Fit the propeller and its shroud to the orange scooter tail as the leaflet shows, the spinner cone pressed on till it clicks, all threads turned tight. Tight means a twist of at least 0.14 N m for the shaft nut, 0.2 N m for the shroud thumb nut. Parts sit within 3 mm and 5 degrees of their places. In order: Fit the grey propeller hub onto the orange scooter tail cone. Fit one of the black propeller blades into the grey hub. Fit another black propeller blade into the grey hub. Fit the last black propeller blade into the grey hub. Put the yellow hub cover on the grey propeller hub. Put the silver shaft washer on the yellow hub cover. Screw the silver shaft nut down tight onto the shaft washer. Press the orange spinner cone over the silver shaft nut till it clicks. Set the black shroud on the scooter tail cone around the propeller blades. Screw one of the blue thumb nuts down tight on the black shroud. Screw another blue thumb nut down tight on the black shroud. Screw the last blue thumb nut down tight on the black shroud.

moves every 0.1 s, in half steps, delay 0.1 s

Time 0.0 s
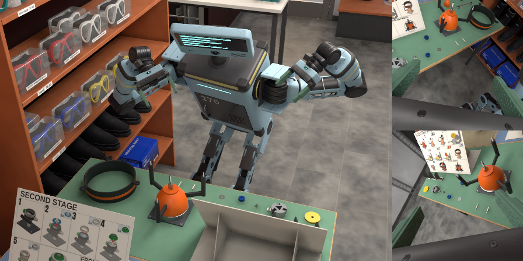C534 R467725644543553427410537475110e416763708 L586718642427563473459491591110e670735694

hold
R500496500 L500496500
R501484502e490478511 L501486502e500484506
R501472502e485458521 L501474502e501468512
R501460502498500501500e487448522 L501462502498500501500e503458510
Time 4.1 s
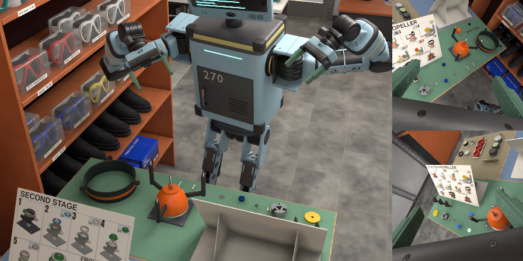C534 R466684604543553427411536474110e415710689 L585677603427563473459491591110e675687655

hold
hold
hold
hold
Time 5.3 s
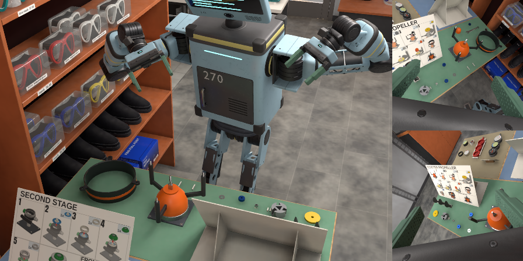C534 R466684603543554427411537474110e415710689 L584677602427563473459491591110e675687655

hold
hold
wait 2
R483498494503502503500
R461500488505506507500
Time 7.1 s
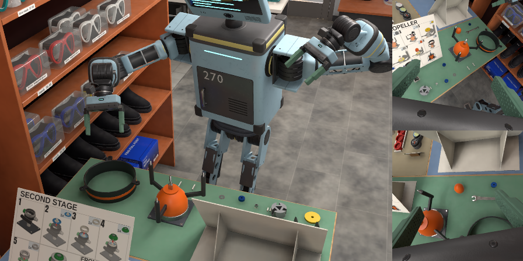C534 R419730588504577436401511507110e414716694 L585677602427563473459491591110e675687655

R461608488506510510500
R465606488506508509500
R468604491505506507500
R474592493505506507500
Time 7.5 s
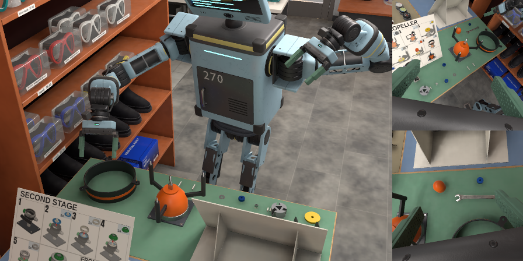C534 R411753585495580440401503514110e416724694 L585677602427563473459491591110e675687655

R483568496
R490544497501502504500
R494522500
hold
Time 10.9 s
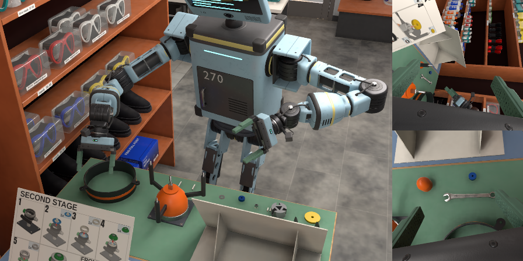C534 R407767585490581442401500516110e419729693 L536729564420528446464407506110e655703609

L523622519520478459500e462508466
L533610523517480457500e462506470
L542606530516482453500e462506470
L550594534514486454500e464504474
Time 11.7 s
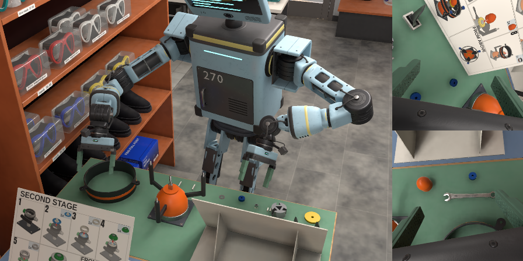C534 R407767585490581442401500516110e419730693 L553775576474578443418451471110e639705596

L557534524504494462500e472500483
L554524521503496464500e475498486
L549518519502498467500e476500488
L541510516500498472500e478496489
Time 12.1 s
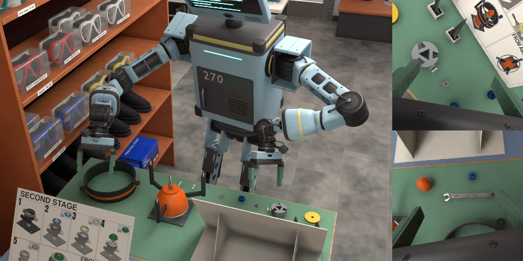C534 R407768585491581443401500516110e419730693 L566783581501584445408479466110e633706592

L538510513499498477500e481498490
L529504508499500481500
L521500504500500485500
L512500504500500489500
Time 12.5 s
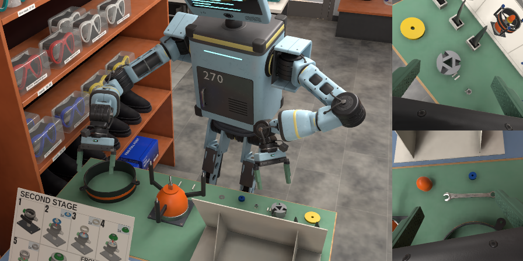C534 R407767585491581442401500516110e419730693 L574785584516582445406496466110e630705591

L505502502
L503502501
hold
hold
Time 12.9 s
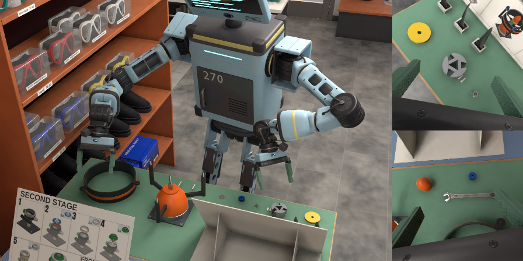C534 R407767585490581442401500516110e419730693 L576785585520581445406500466110e629705590

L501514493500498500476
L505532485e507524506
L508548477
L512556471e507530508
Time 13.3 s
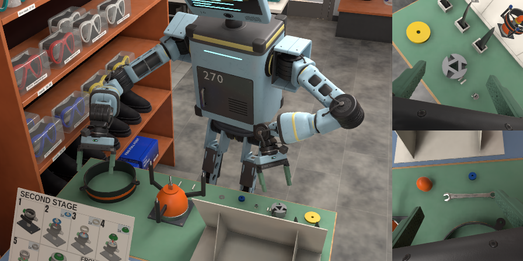C534 R407767585490581442401500516110e419730693 L576788583520581445406500465087e629708591

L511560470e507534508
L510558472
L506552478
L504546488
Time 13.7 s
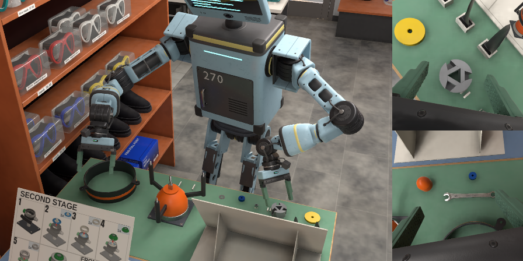C534 R407767585490581442401500516110e419730693 L579801577521581445406500465086e630714592

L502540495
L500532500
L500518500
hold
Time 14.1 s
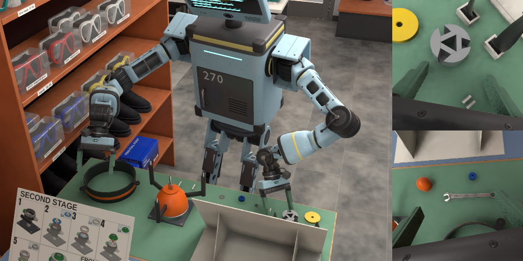C534 R407767585490581442401500516110e419730693 L580810575520581445406500466086e628718592

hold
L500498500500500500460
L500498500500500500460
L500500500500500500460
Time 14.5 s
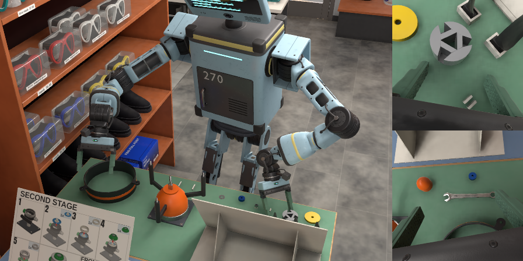C534 R407767585490581442401500516110e419730693 L580811575520581445406500466082e627719592

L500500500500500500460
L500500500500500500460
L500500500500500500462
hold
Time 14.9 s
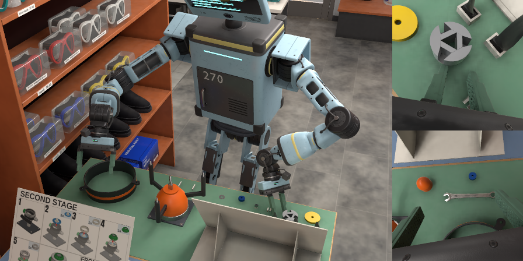C534 R407767585490581442401500516110e419730693 L580811575520581445406500466024e628719592

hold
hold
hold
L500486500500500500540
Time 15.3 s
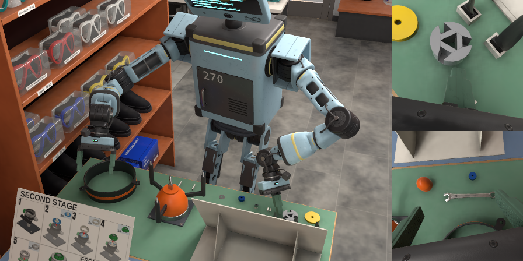C534 R407767585490581442401500516110e419730693 L580811575520581445406500466000e628719592

L499470498500502500540
L503458492501510502540
L509454484503524501540
L519454477504544500540
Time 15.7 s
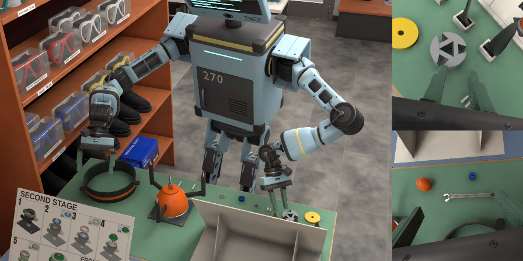C534 R407767585490581442401500516110e419730693 L580804574517581444404500471040e631715593

L526460474503560501539
L529474480498564501500
L526490490496558501500
L521504498496542501500
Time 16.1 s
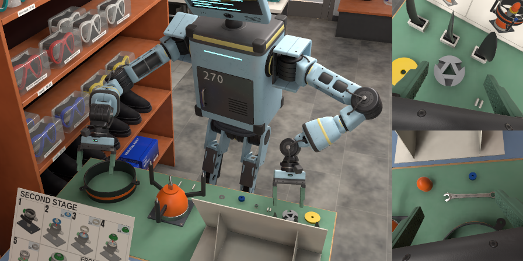C534 R407767585490581442401500516110e419730693 L586797570492582443401500514086e650707605

L513510501496528500500
L507508501497514499500
L503504501
hold
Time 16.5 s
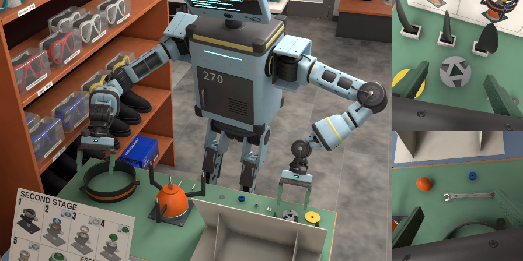C534 R407767585490581442401500516110e419730693 L588798570482581444405500532086e658706612

hold
L498516490
L494532481e481514480
L492542480
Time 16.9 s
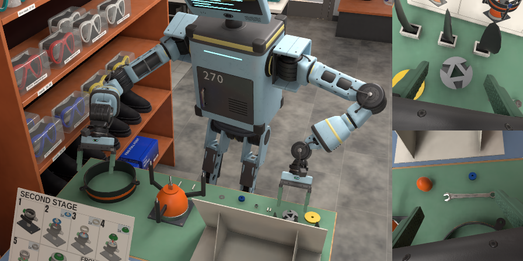C534 R407767585490581442401500516110e419730693 L588801568482581444405500531086e657706611

L493544483
L496538489499500503500
L499532498
L501518502500500500500
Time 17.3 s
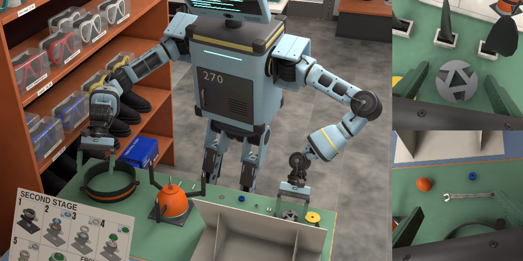C534 R407767585490581442401500516110e419730693 L587810565481581444405500531086e651710606

L500506500
hold
hold
L500500500500500500460
L500500500500500500460
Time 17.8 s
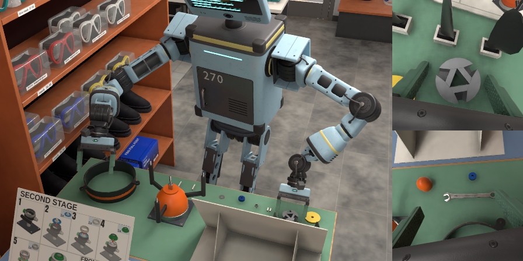C534 R407767585490581442401500516110e419730693 L587812566481581444405500531086e650712605

L500500500500500500460
L500500500500500500460
L500500500500500500490
L500500500500500500490
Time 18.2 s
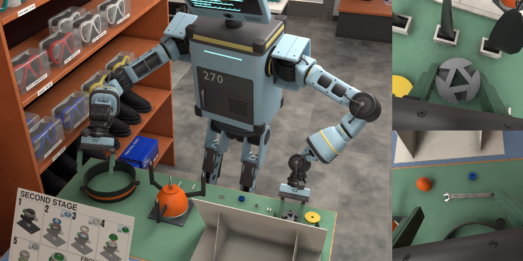C534 R407767585490581442401500516110e419730693 L587812566481581444405500531057e650712605

L500500500500500500490
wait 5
Le506508509
hold
Le509512512
hold
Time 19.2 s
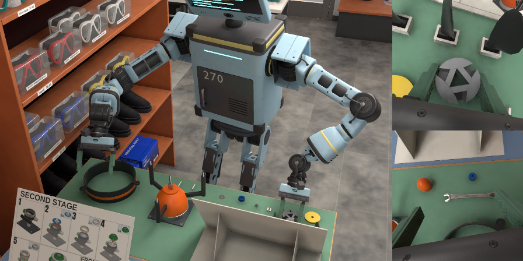C534 R407767585490581442401500516110e419729693 L587812565481581444405500531057e651712606

Le510512513
hold
Le509510511
hold
